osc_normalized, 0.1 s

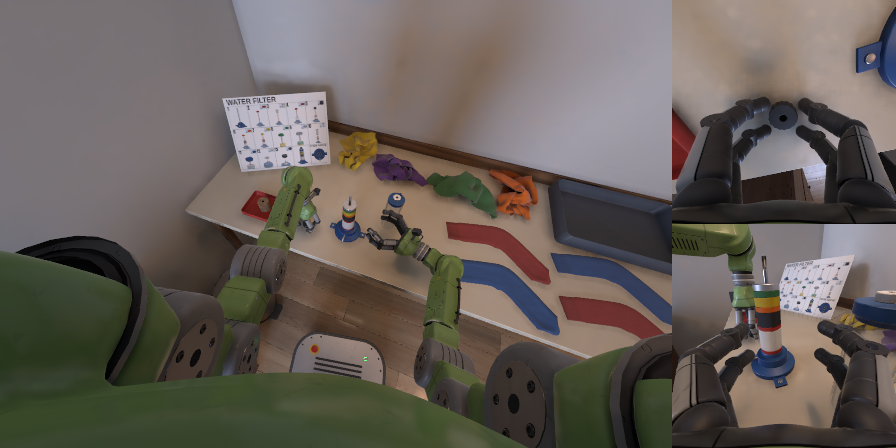R 528 -64 116, 49 87 0, 87 -49 0, 75, tips 18 -46 146, 18 46 147, -18 46 147, -18 -45 146. L 548 205 17, 0 0 -100, -50 -87 1, 30, tips 18 23 147, 18 -23 147, -18 -23 146, -18 23 146. Base. Camera 100 11 786, 52 9 -85, 16 -99 0

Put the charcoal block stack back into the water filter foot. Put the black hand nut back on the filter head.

[0.039, -0.131, -0.010, 0.001, -0.005, -0.071, -0.20, 0.000, 0.000, 0.000, 0.000, 0.000, 0.000, 0.000, 0.000, 0.000, 0.000, 0.000, 0.000, 0.000, 0.000, 0.000, 0.000, 0.000, 0.000, 0.53, 0.000, 0.000, 0.000, 0.000, 0.000, 0.000, 0.000, 0.000, 0.000, 0.000, 0.000, 0.000, 0.000, 0.000, 0.000]
